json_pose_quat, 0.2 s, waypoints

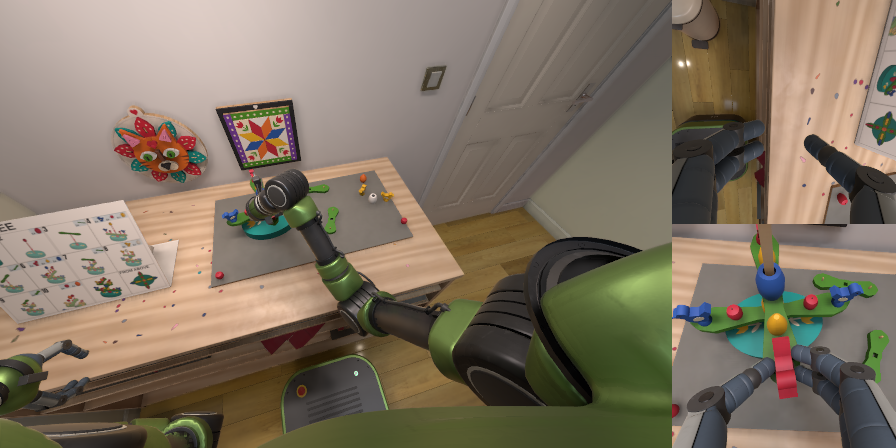R 592 65 177, 55 1 -83, 14 -99 8, 16, tips 0 -17 146, 12 15 147, -12 16 147. L 294 530 121, 26 -1 -97, 97 -3 26, 39, tips 0 29 146, 12 -27 146, -12 -27 146. Base. Camera 104 -17 718, 58 -16 -80, -26 -97 0
{"right": {"position": [0.592, 0.065, 0.177], "rotation": [0.018, 0.954, 0.078, 0.288], "gripper": 0.016, "thumb": [0.000, -0.017, 0.146], "index": [0.012, 0.015, 0.147], "middle": [-0.012, 0.016, 0.147]}, "left": {"position": [0.294, 0.530, 0.121], "rotation": [0.094, 0.711, 0.691, 0.089], "gripper": 0.039, "thumb": [0.000, 0.029, 0.146], "index": [0.012, -0.027, 0.146], "middle": [-0.012, -0.027, 0.146]}, "base": [0.000, 0.000, 0.000]}

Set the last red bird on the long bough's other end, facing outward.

{"right": {"position": [0.594, 0.065, 0.189], "rotation": [0.016, 0.953, 0.079, 0.290], "gripper": 0.024, "thumb": [0.000, -0.022, 0.146], "index": [0.012, 0.020, 0.147], "middle": [-0.012, 0.022, 0.147]}, "left": {"rotation": [0.093, 0.711, 0.691, 0.089], "thumb": [0.000, 0.029, 0.145]}, "base": [0.000, 0.000, 0.001]}
